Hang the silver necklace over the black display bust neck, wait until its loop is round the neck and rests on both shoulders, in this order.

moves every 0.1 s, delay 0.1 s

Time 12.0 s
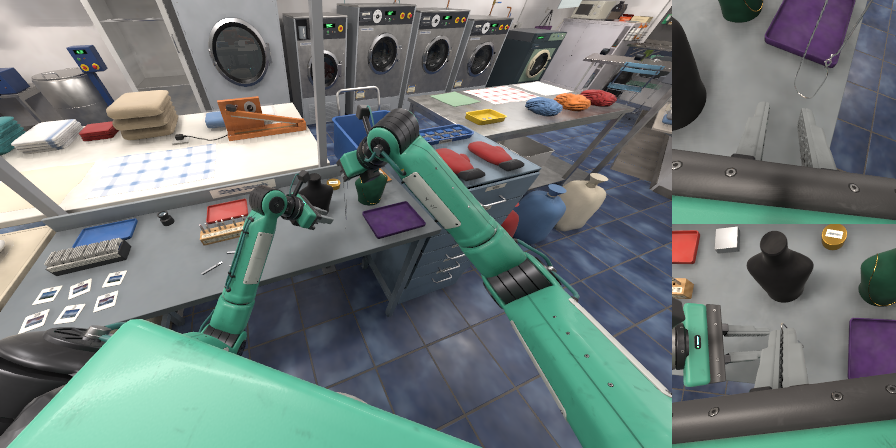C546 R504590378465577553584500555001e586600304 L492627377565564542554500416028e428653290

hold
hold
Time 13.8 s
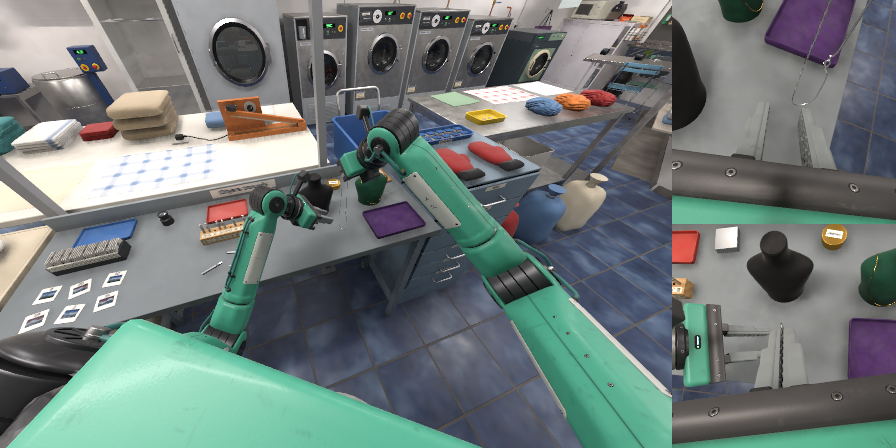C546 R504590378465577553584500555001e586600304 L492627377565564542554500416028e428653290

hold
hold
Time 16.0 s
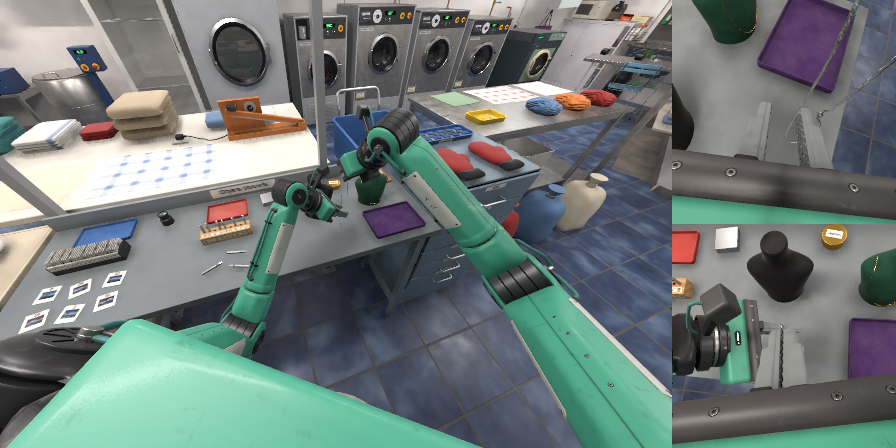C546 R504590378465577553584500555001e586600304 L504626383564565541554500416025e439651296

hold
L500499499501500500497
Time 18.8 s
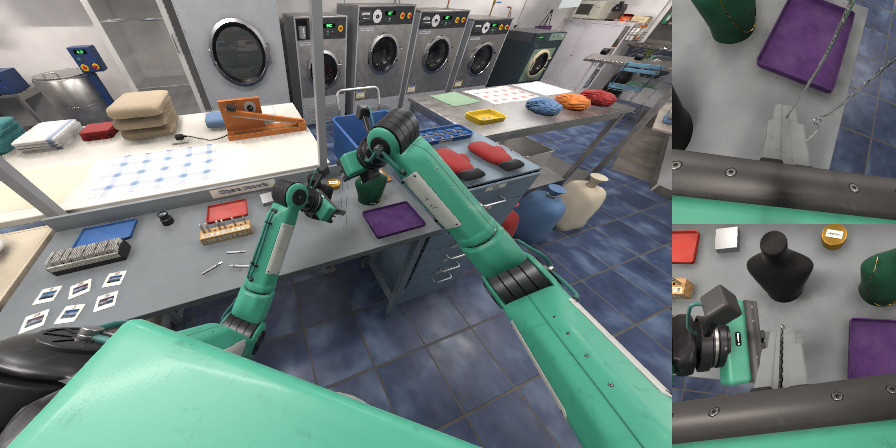C546 R504590378465577553584500555001e586600304 L504626383564565541554500416000e439651296

hold
R501502504501500500500 L490494501
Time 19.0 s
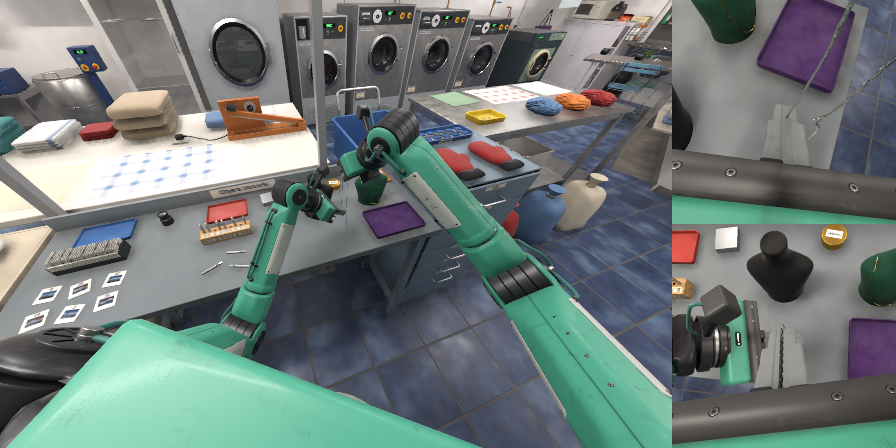C546 R504590378465577553584500555001e586600304 L504626383564565541554500416000e439651296

R502506510502500501500 L480489504
R503509516503500502500 L471485506500500501500
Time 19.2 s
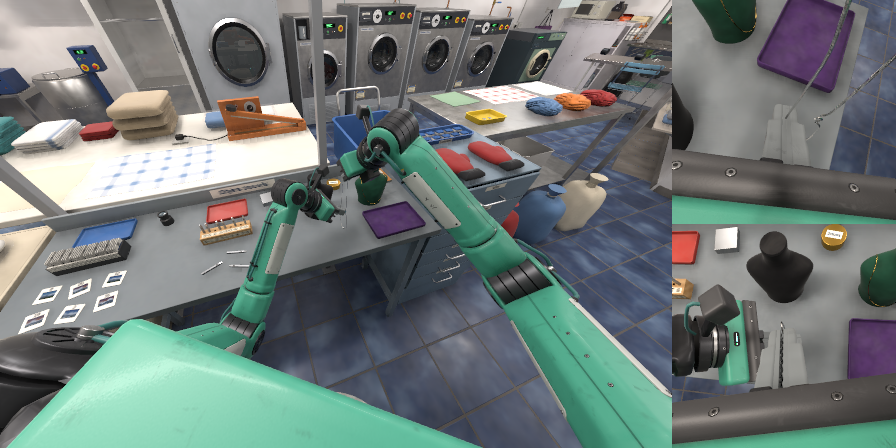C546 R504591379465576554584500555001e586601303 L501625384564565541554500416000e437650297

R503511520503500502500 L466482508499500501500
R501512521503500502500 L464480510499500502500
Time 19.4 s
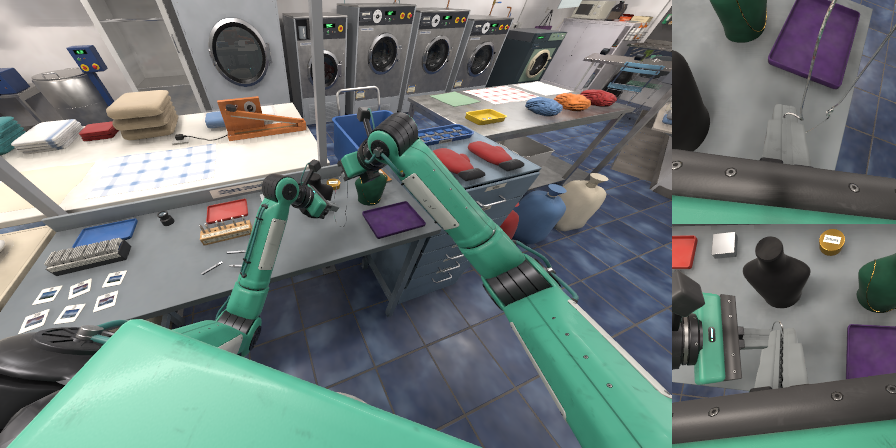C546 R504593383463575556584500555001e586602303 L495622385564565541554500416000e434648300

R497513521504500502500 L465478511499500502500
R492515521504500502500 L468476512
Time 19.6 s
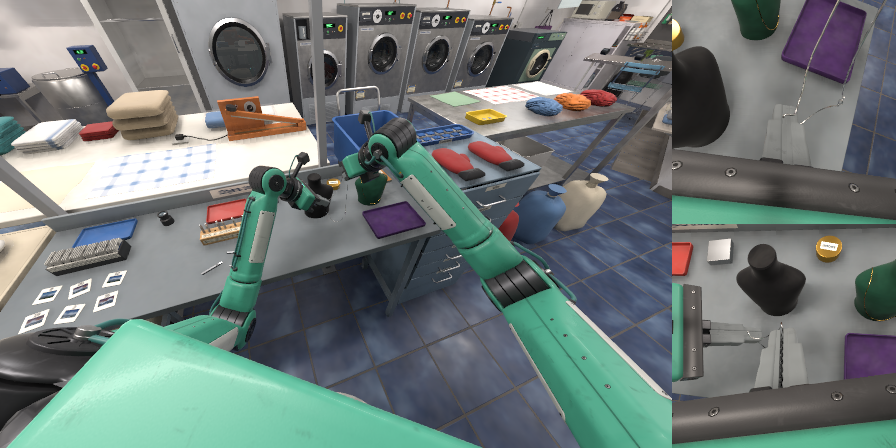C547 R504596388462573557584500555001e585603303 L487617388563566541554500416000e430646304

R489516520504500502500 L471474514499500501500e485482523
R490514517503500502500 L477478512
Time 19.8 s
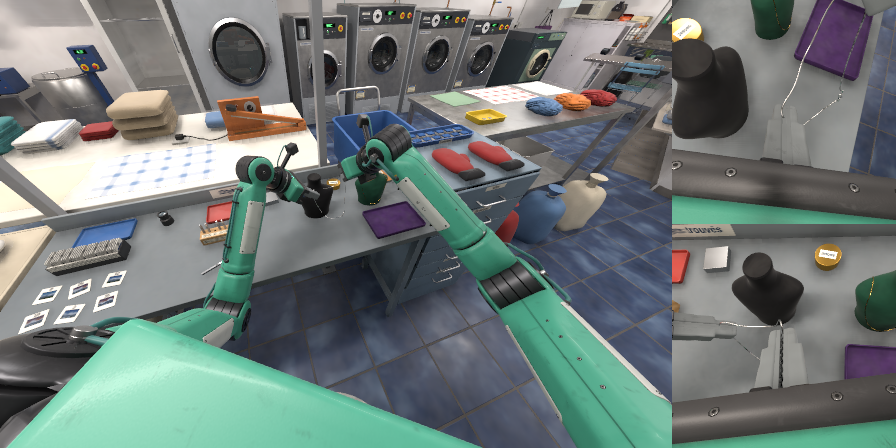C546 R502600393461571559584500555001e583604303 L480612391563567540554500416000e427642309

R492510512503501502500 L485484509499499501500
R496504505 L493491504
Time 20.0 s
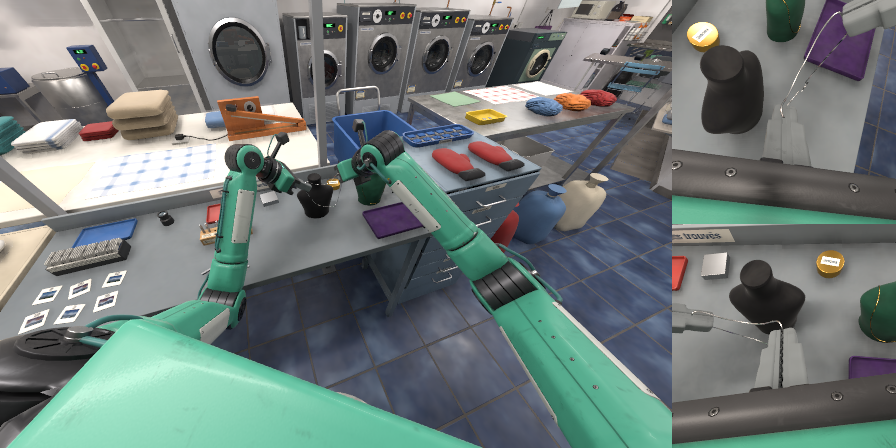C547 R500603397460569560584500555001e581605303 L476608393562567540554500416000e426639312

R500500500 L498495500500500501500
hold
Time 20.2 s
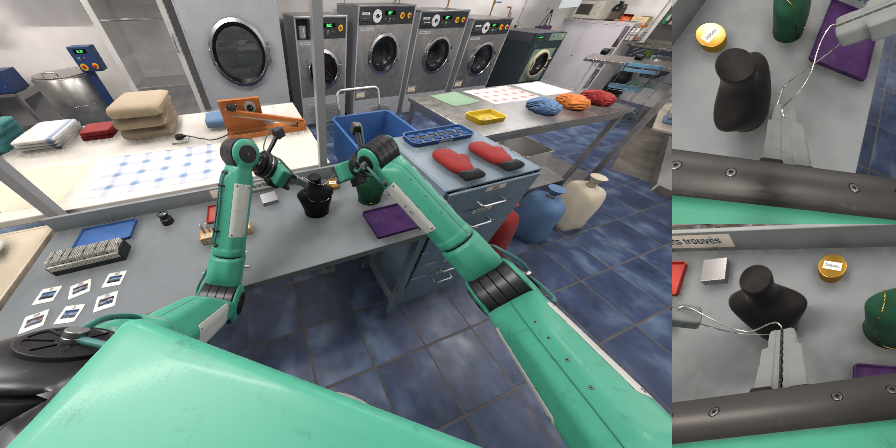C547 R499604398460568561584500554001e580605303 L474607394562568540555499416000e425639313

hold
hold
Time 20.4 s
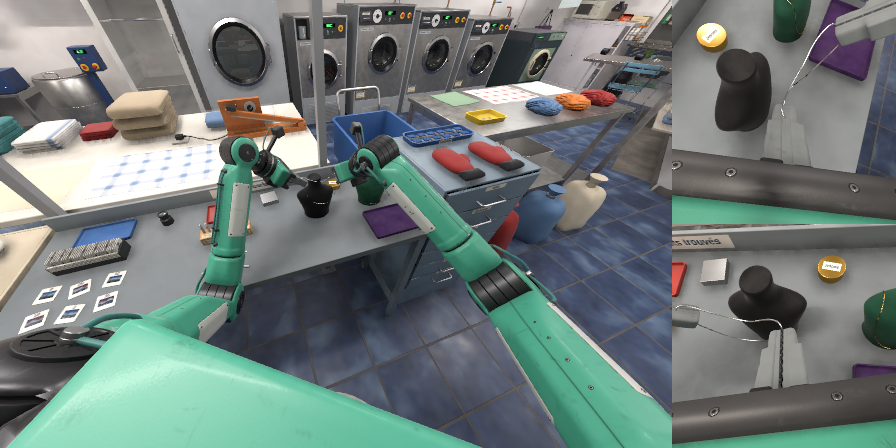C547 R499603398460568561584500554001e580605303 L474607394561568540554500416000e425638313

hold
hold
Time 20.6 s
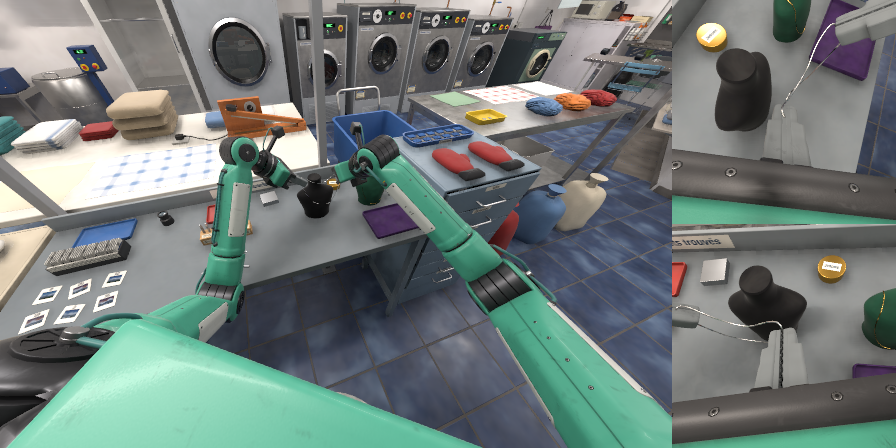C547 R499604398460568561584500554001e580605303 L474607394561568540555500416000e425639313

hold
hold
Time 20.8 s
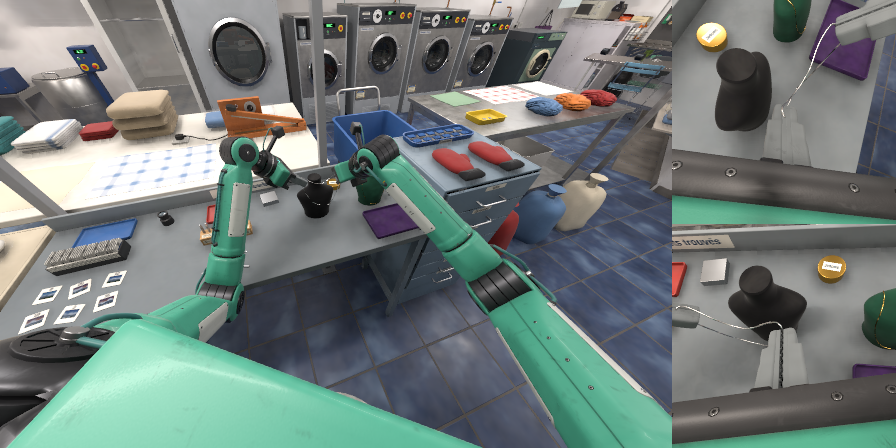C547 R499604398460568561584500554001e580605303 L474607394561568540555500416000e425639313

hold
hold
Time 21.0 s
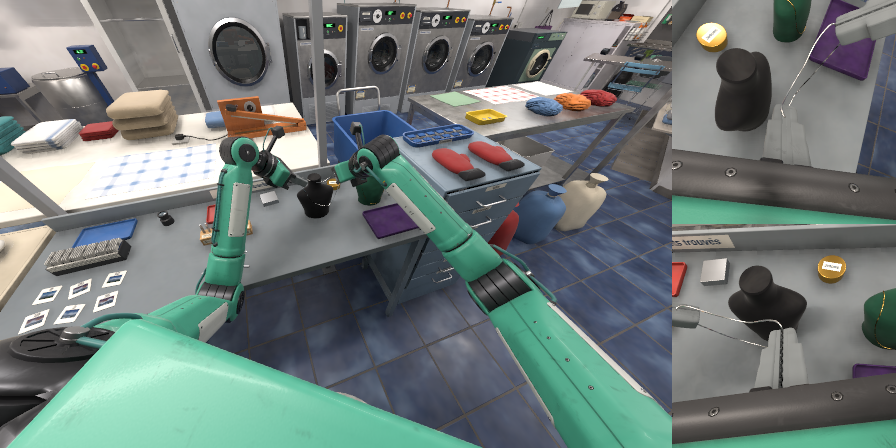C547 R499603398460568561584500554001e580605303 L474607394561568540555500416000e425639313

hold
hold
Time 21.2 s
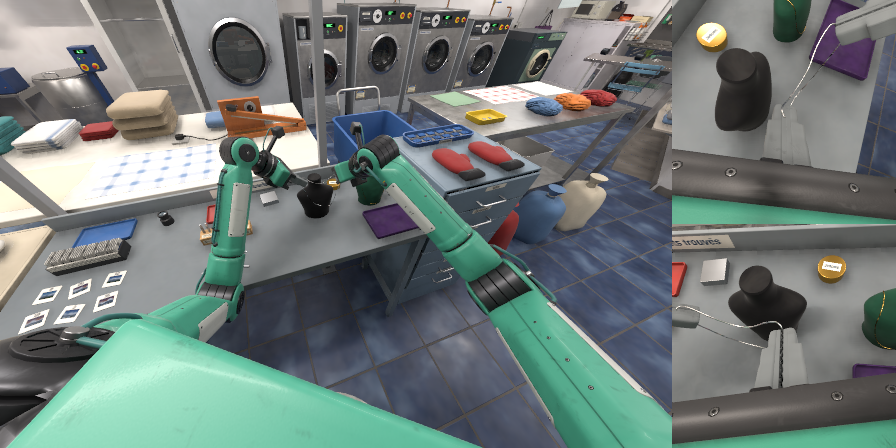C547 R499603398460568561584500554001e580605303 L474607394561568540555500416000e425639313

hold
hold
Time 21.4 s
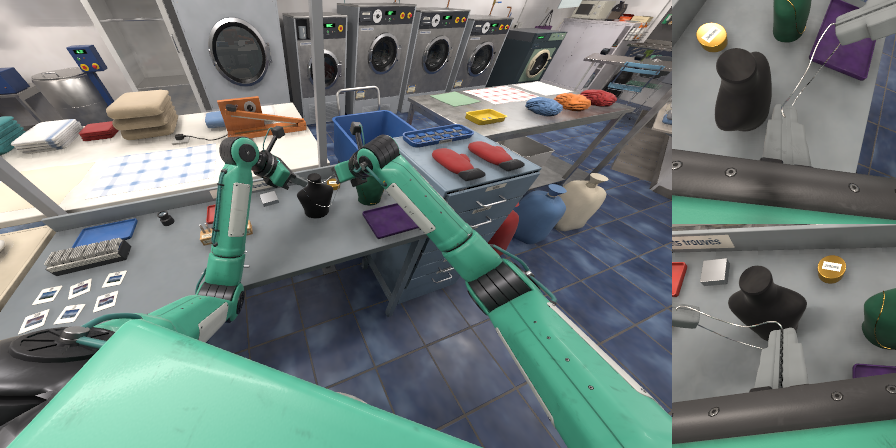C547 R499603398460568561584500554001e580605303 L474607394561568540555500416000e425639313

hold
hold
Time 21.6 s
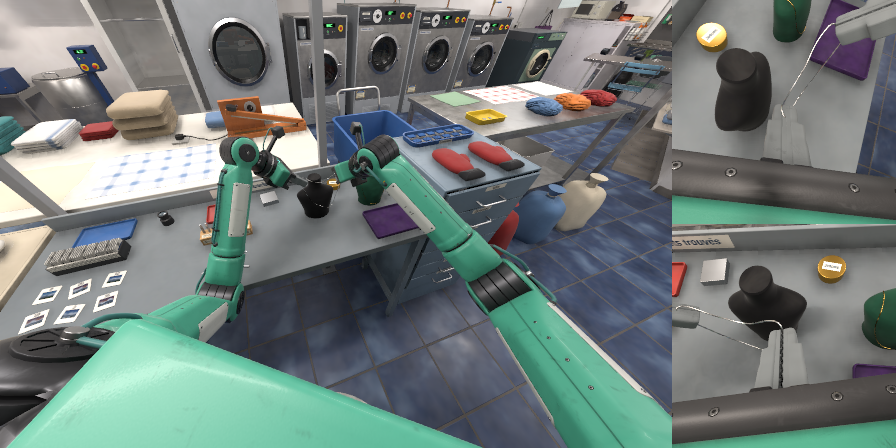C547 R499603398460568561584500554001e580605303 L474607394561568540555500416000e425639313

hold
hold
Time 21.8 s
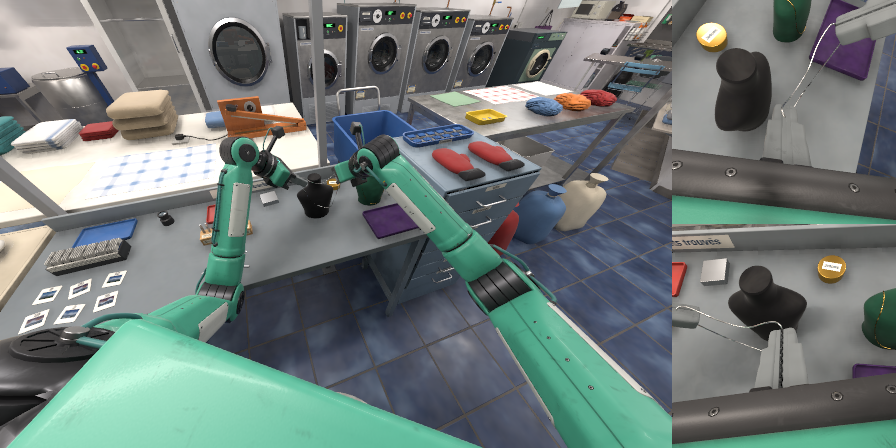C547 R499603398460568561584500554001e580605303 L474607394561568540555500416000e425639313

hold
hold
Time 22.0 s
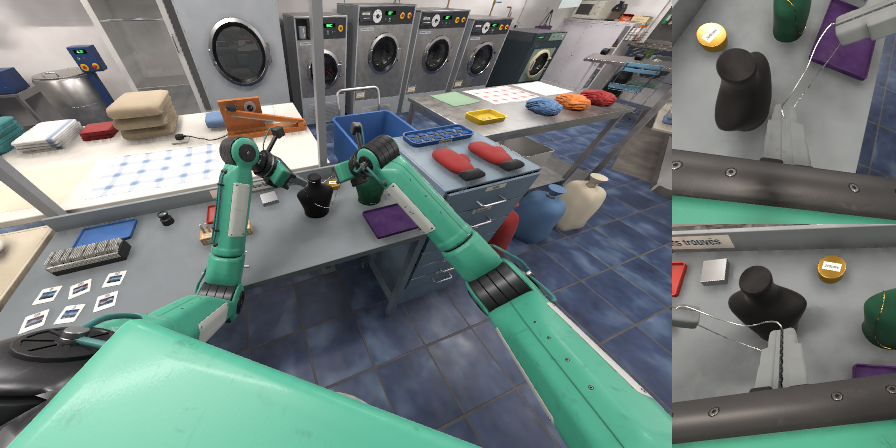C547 R499603398460568561584500554001e580605303 L474607394561568540555500416000e425639313

hold
hold
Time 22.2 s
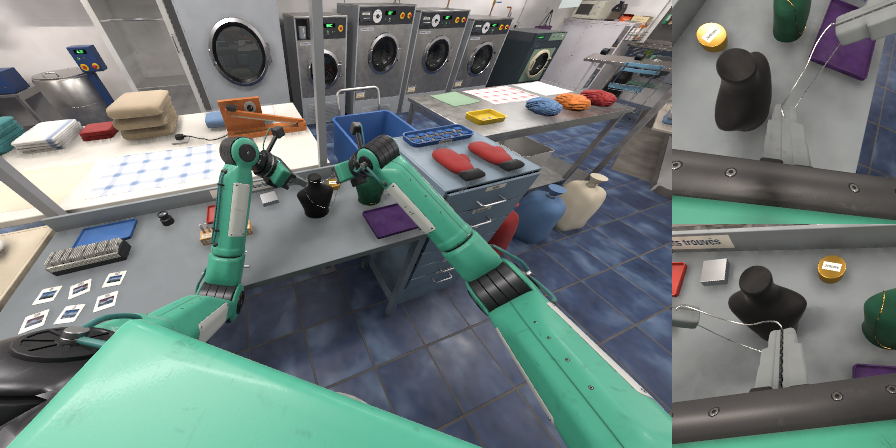C547 R499603398460568561584500554001e580605303 L474607394561568540555500416000e425639313

hold
hold
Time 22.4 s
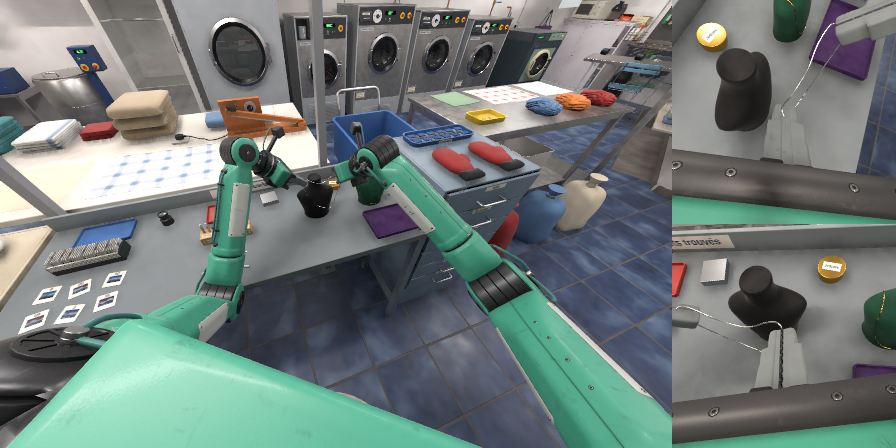C547 R499603398460568561584500554001e580605303 L474607394561568540555500416000e425639313

hold
hold
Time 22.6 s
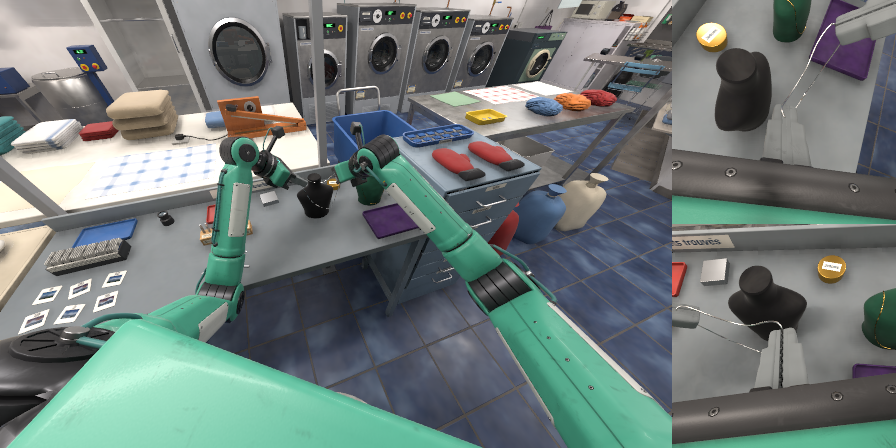C547 R499603398460568561584500554001e580605303 L474607394561568540555500416000e425639313

hold
hold
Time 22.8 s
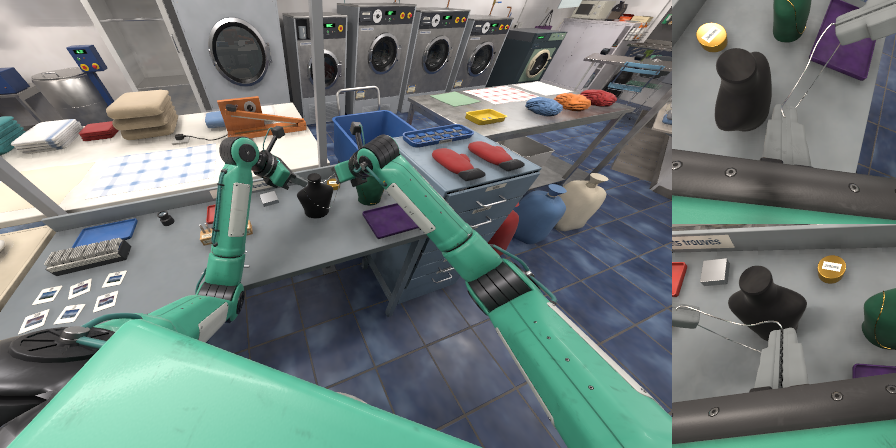C547 R499603398460568561584500554001e580605303 L474607394561568540555500416000e425639313

hold
hold
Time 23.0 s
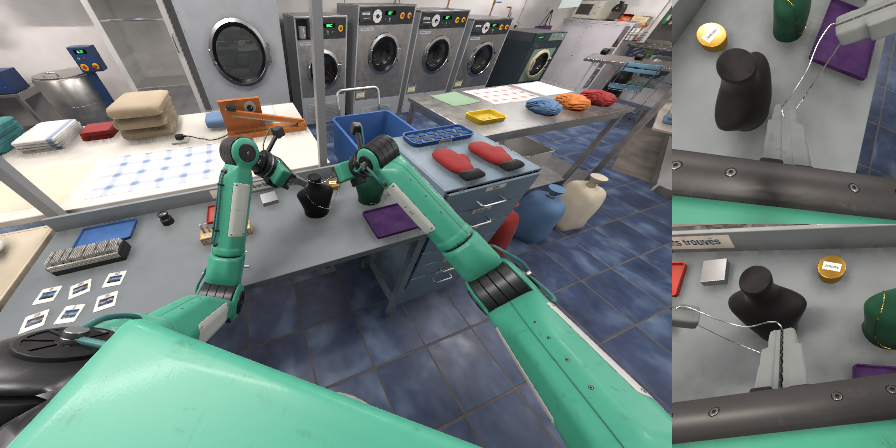C547 R499603398460568561584500554001e580605303 L474607394561568540555500416000e425639313

hold
hold
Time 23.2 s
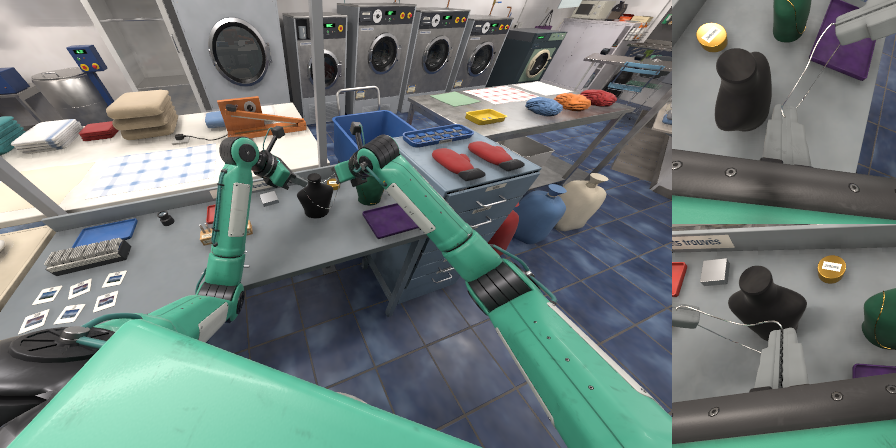C547 R499603398460568561584500554001e580605303 L474607394561568540555500416000e425639313

hold
hold
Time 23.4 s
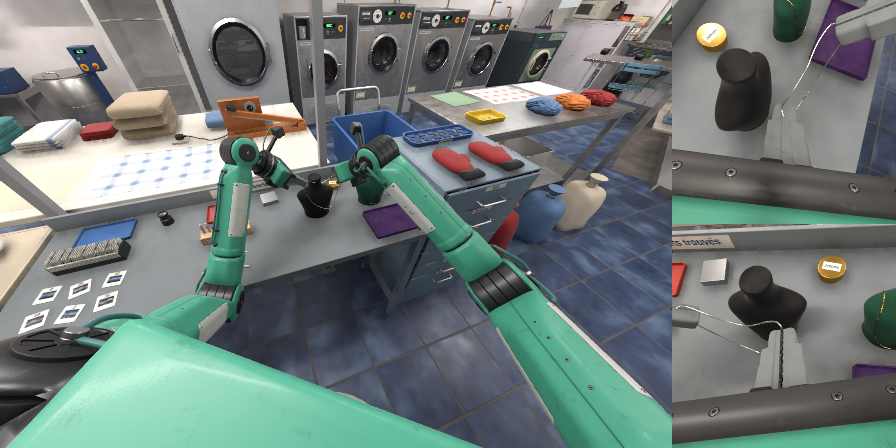C547 R499603398460568561584500554001e580605303 L474607394561568540555500416000e425639313

hold
hold
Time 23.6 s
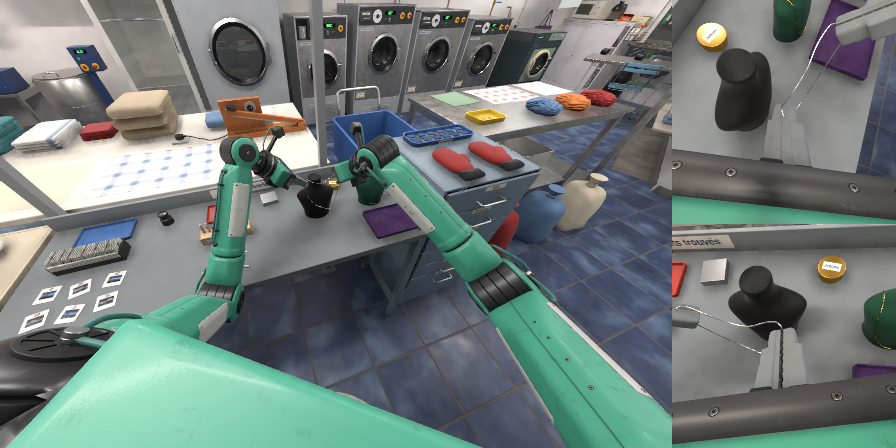C547 R499603398460568561584500554001e580605303 L474607394561568540555500416000e425639313

hold
hold
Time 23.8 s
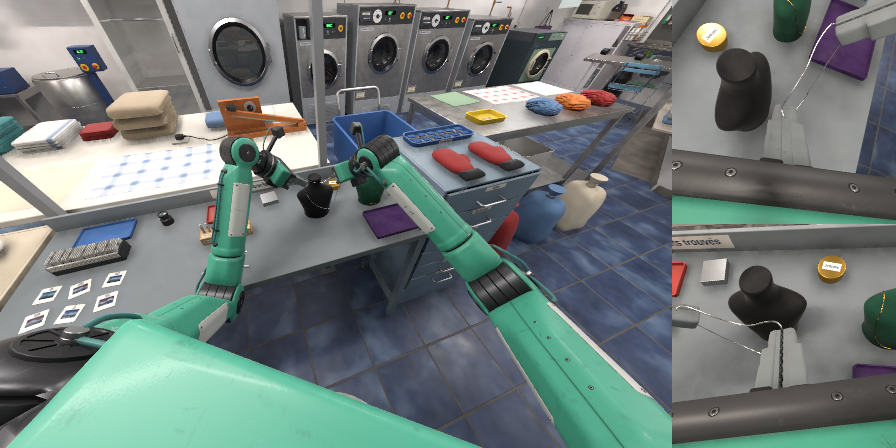C547 R499603398460568561584500554001e580605303 L474607394561568540555500416000e425639313

R498499506 L498499510
R495500514 L495500522500500501500
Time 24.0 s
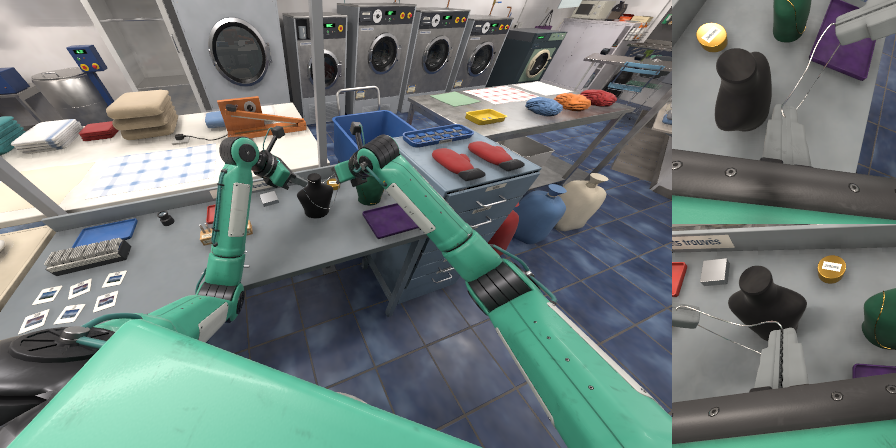C546 R499603398460568561584500554001e579604303 L474607395561568540554500416000e425638314

R493501522 L491501533499500502500
R492501525 L490501539498500503500
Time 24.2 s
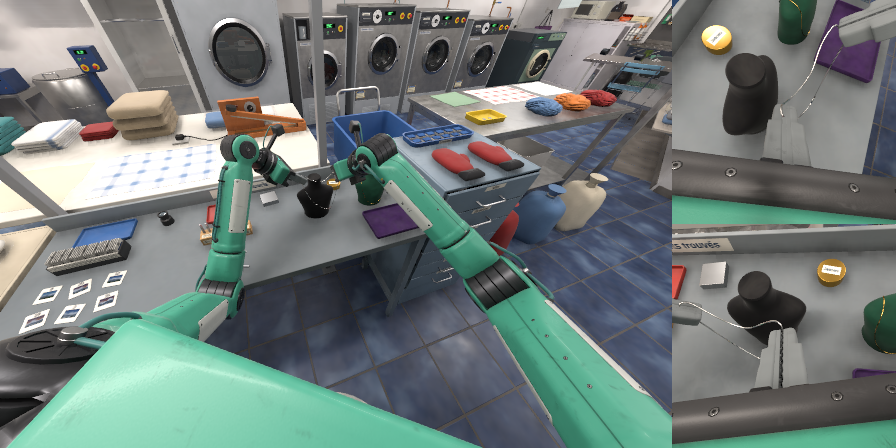C546 R497604402460568561584500554001e576602305 L473607401561569539554500416000e425635317

R492500523 L492501540498500503500
R494501518 L496502540499500503500
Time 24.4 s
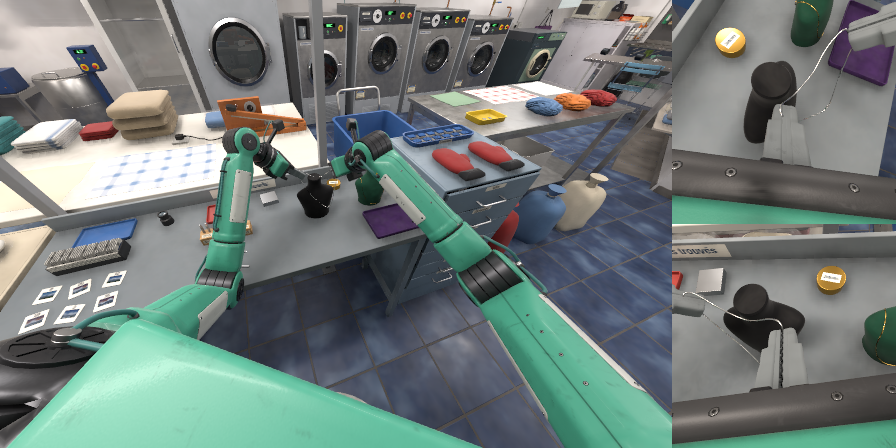C547 R495604408460568561584500554001e572599307 L470608410559571538554499416000e425629322

R496502511 L502502539499499503500
R496503506 L507503537499499503500
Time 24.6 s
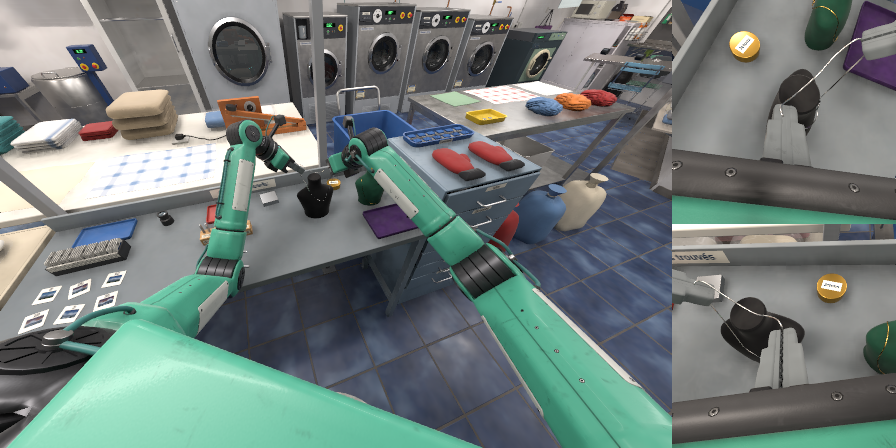C547 R494605412460568561584500554001e570597308 L470609419558573537554499416000e427624327

R496506503 L510505534499500503500
R496509501 L510509528499500503500
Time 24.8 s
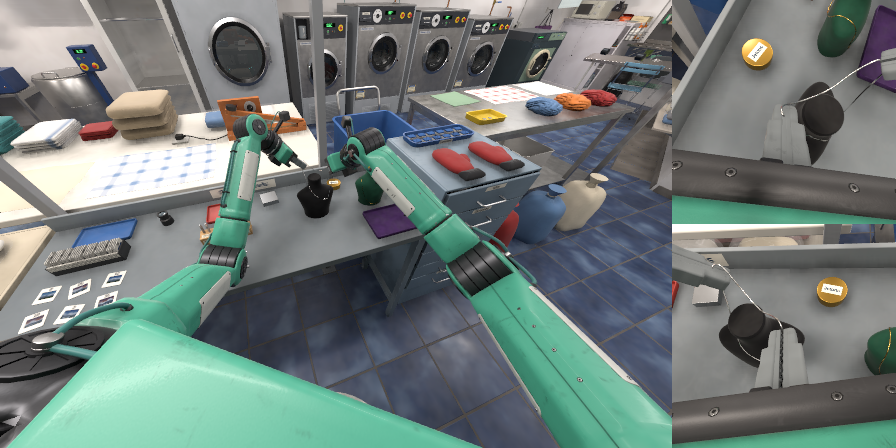C547 R493606413460568561584500554001e568597308 L471610427556574536554499416000e429619332

R495515497 L508515511499499503500
R494520494 L506520494499499503500
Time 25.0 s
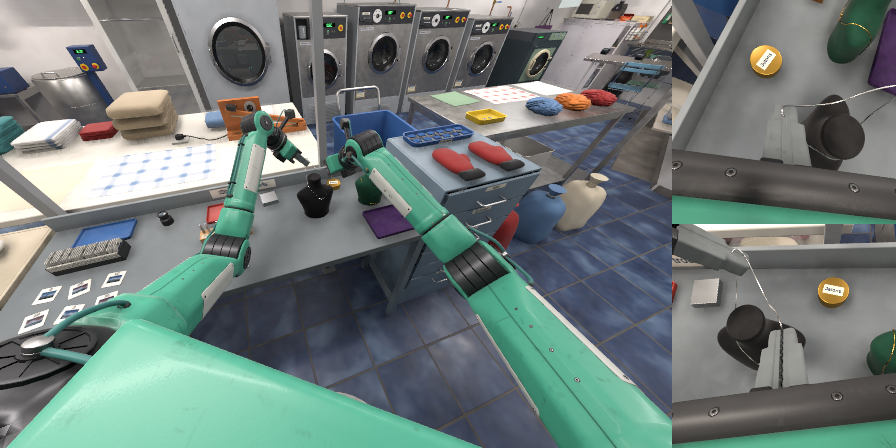C547 R492609414460568561584500554001e567599307 L473613433555576535554499416000e431617333

R493520492e493514495 L502519488499500503500
R492519492 L499514492
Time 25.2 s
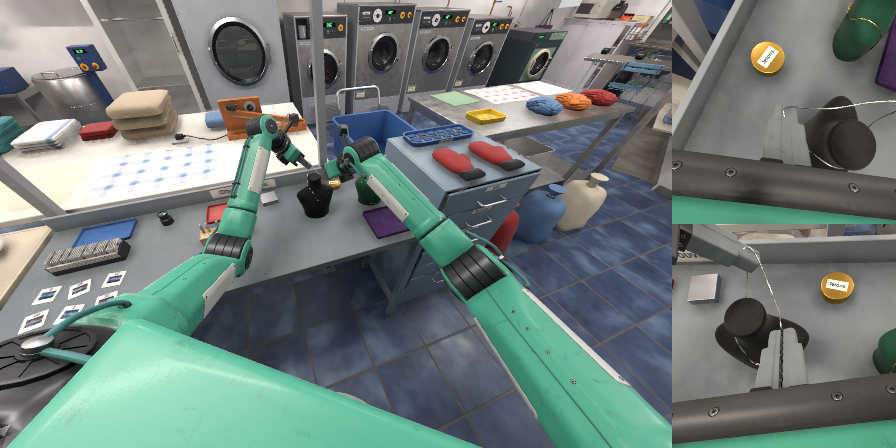C547 R490614413460568561584500554001e567602306 L474617431553578534555500416000e431620331

R492518493 L499511495500500501500
R494515495 L499510496
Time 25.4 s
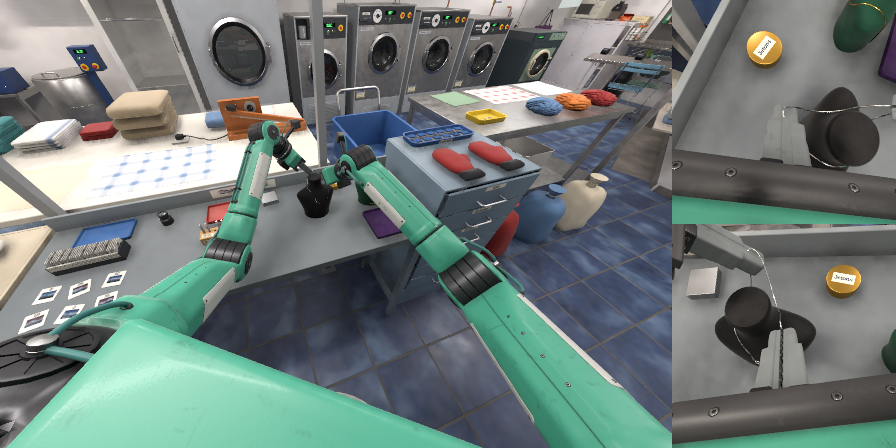C547 R488618411460568561584500554001e566604305 L473620430552578534554500416000e430622330

R498508496 L500505497500500501500
R500502497 Le497497502
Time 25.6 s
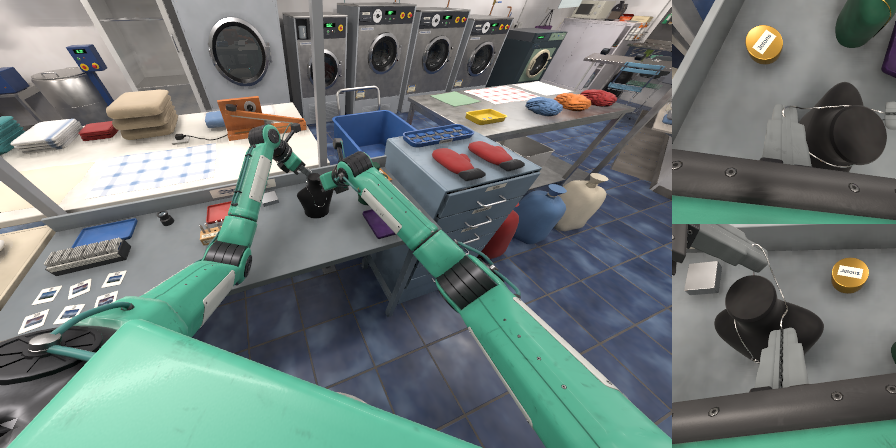C547 R487621411460568562584500554001e565606304 L473623429552578534554500416000e430622329

hold
hold
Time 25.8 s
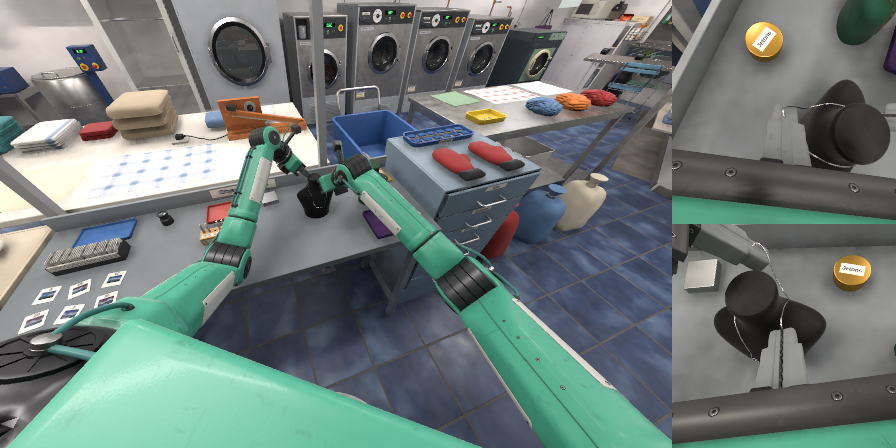C547 R487621410460568562584500554001e565606304 L473623429551579534554500416000e429622329

hold
hold
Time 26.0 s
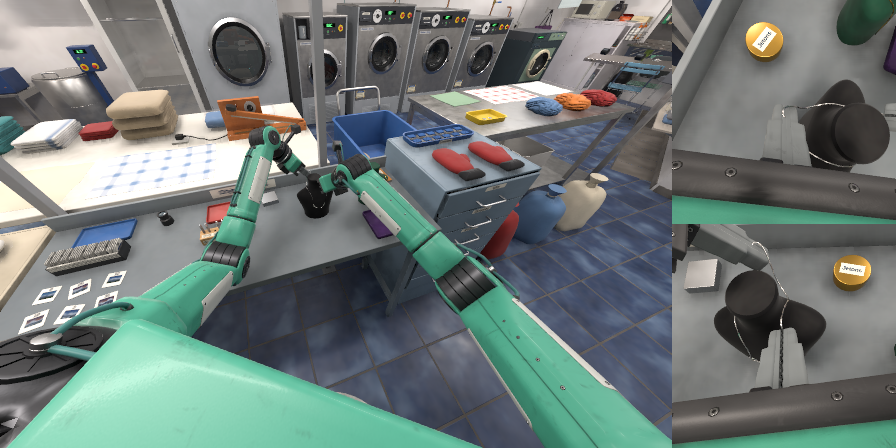C547 R487621410460568562584500554001e565606304 L473623429552579534554500416000e429622329

hold
hold
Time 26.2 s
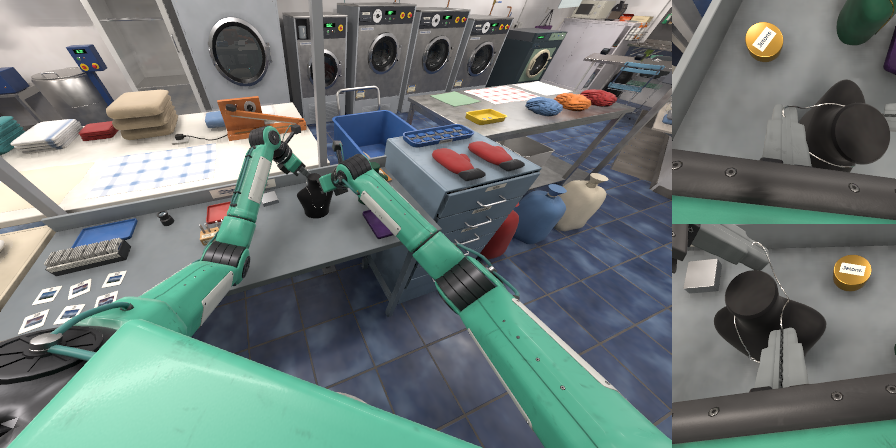C547 R487621410460568562584500554001e565606304 L473623429552579534554500416000e429622329

hold
hold
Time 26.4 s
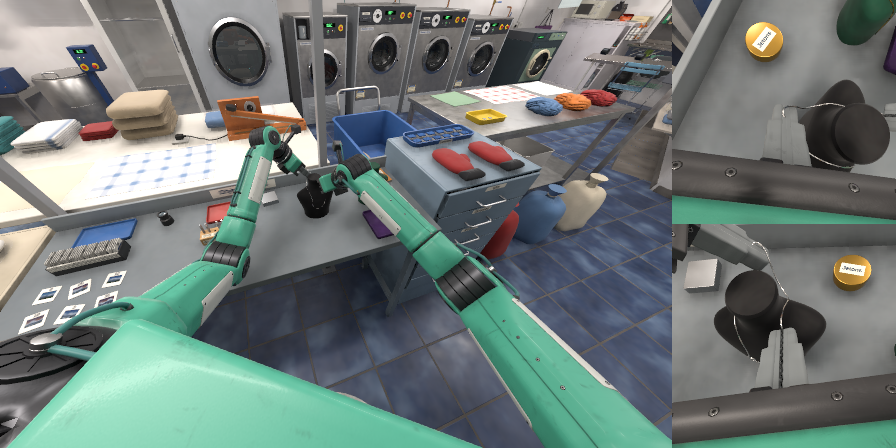C547 R487621410460568562584500554001e565606304 L473623429552579534554500416000e429622329

hold
hold
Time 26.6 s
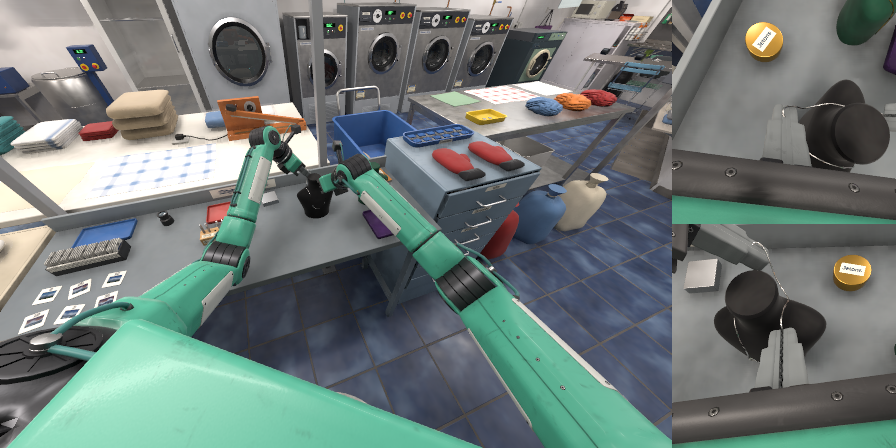C547 R487621410460568562584500554001e565606304 L473623429552579534554500416000e429622329

hold
hold
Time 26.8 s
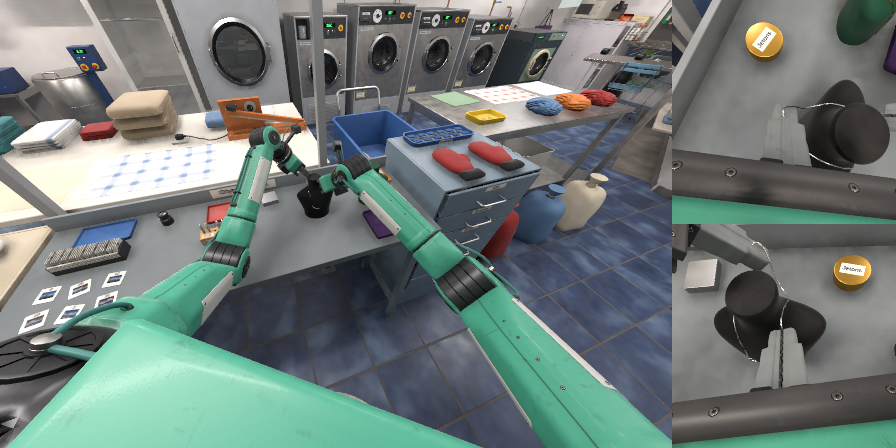C547 R487621410460568562584500554001e565606304 L473623429552579534554500416000e429622329

hold
hold
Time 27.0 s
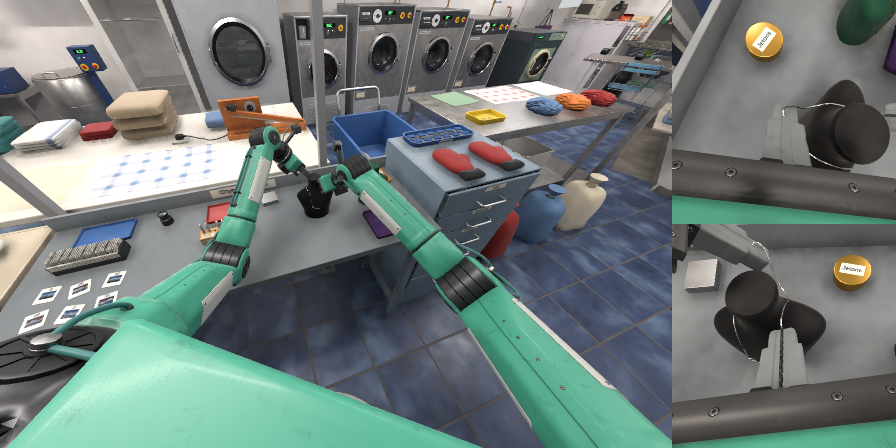C547 R487621410460568562584500554001e565606304 L473623429552579534554500416000e429622329

L501499499500500500514
hold
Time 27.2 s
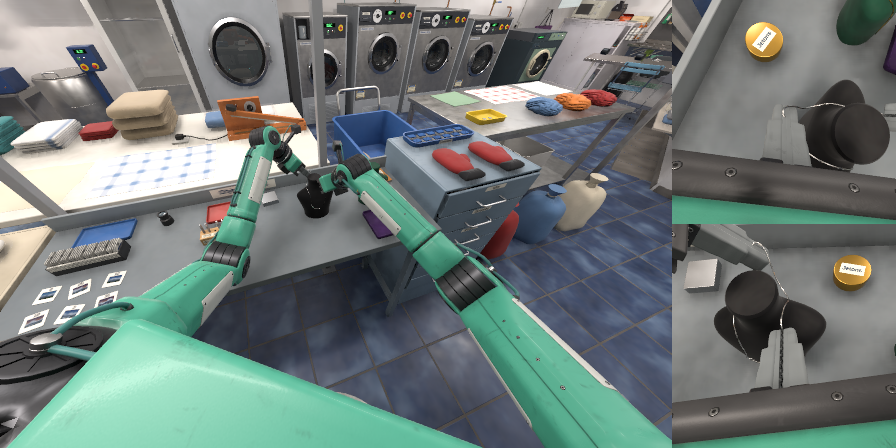C547 R487621410460568562584500554001e565606304 L473623429552579534554500416000e429622329

hold
hold
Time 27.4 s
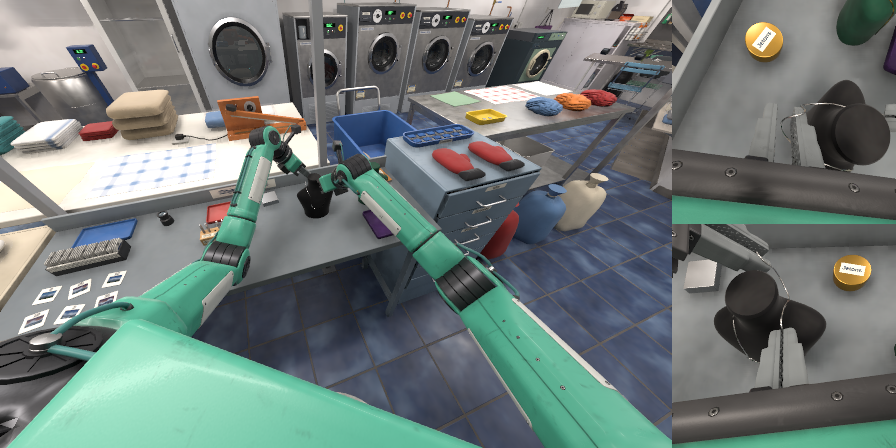C547 R487621410460568562584500554001e565606304 L473623429552579534554500416014e429622329

R501499499500500500513
hold
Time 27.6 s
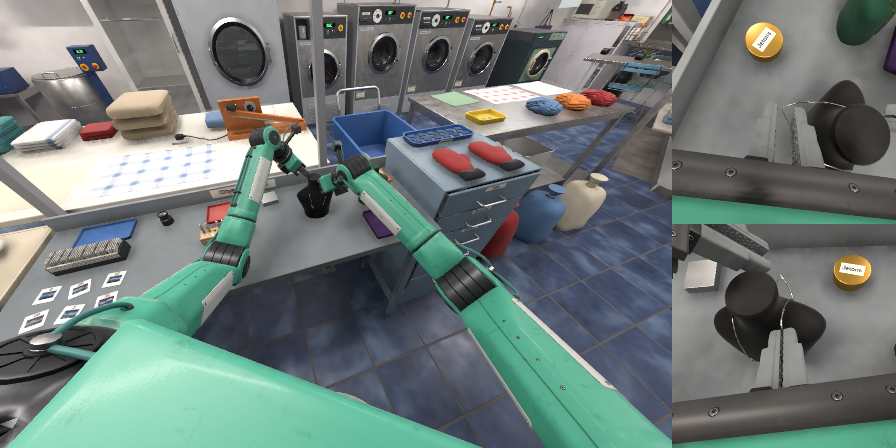C547 R487621410460568561584500554003e565606304 L473623429552579534554500416014e429622329

hold
R502493496 L498493497
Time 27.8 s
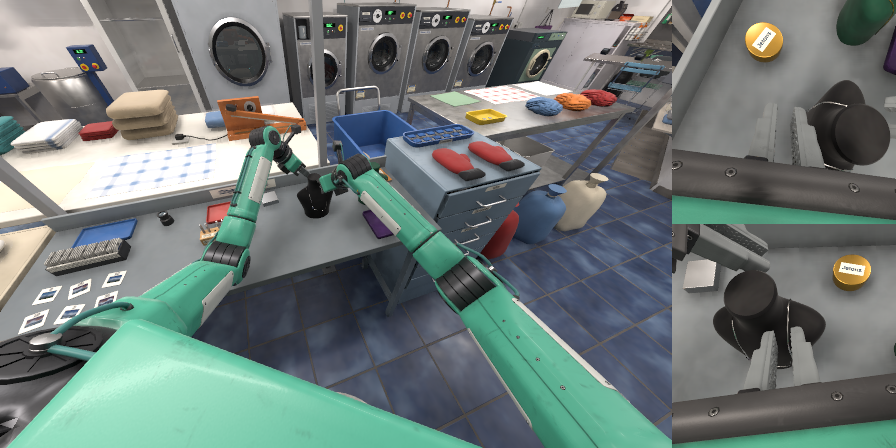C547 R487621411460568561584500554014e565606304 L473623429552579534554500416014e429622329

R504485492500500500507 L495485495500500500507
R507477488 L492475493
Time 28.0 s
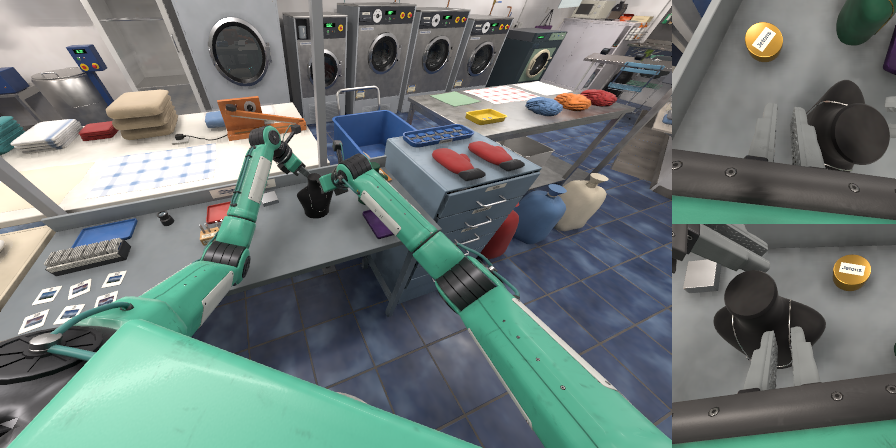C547 R488620410460568561584500554021e567605304 L473621429552579534554500416014e428621329

R510471484500499500516 L489469490500500500516
R514468479 L484465488
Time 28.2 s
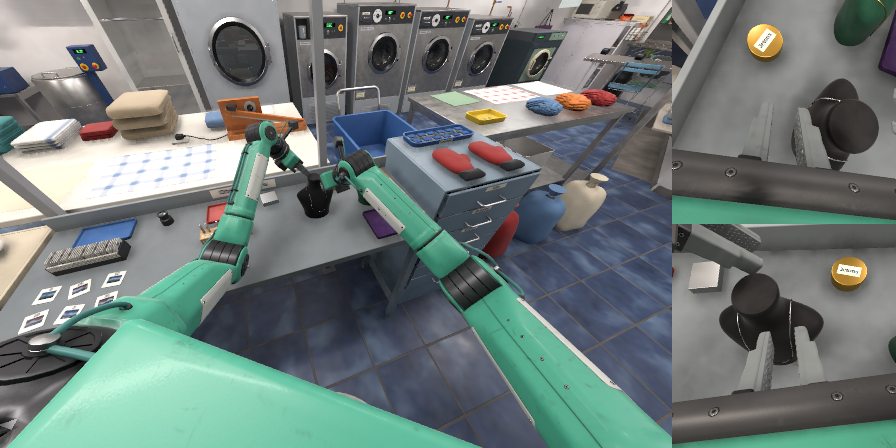C547 R489615407460568561584500554032e570604304 L471616427552579534554500416031e427620330

R516467475500500500516 L480462486500500500516
R517467472 L478461485
